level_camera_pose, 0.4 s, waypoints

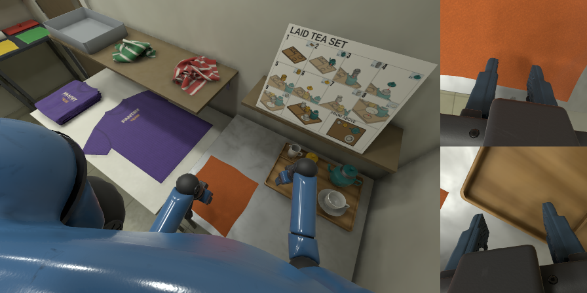R 301 793 320, 2 98 19, 99 -5 16, 64. L -65 787 238, 18 98 10, 88 -11 -47, 36. Base. Head 19 57. Camera 883, 0 84 54, 100 0 0
R575698330502598519599495516064 L484697310518598510588489453036 B500500500 E500500

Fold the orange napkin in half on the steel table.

R547702340505599515598498480050 L475707296513598517582499443036 E499500
